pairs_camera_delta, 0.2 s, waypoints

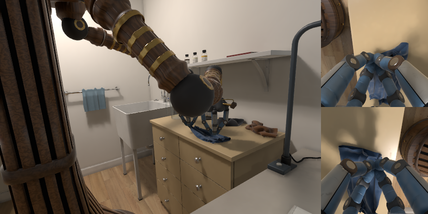R 271 120 813, 7 98 18, -96 2 27, 2, tips 0 -11 179, 12 0 180, -1 11 180, -12 0 178. L 172 95 984, 7 98 18, 26 -19 95, 0, tips 0 8 181, 10 -2 181, -2 -9 183, -14 -2 181. Base. Camera 494, -7 -98 -18

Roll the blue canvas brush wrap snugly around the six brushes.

R: grip=-2 thumb thumb_x=+0 thumb_y=+3 thumb_z=-2 index index_x=-7 index_y=-1 index_z=-3 middle middle_x=+0 middle_y=-6 middle_z=-3 ring ring_x=+4 ring_y=+1 ring_z=-2 | L: thumb thumb_x=+0 thumb_y=-13 thumb_z=-8 index index_x=-18 index_y=+2 index_z=-10 middle middle_x=+2 middle_y=+18 middle_z=-10 ring ring_x=+17 ring_y=+2 ring_z=-10 | base forward=+0 left=+0 turn_left=+0.0
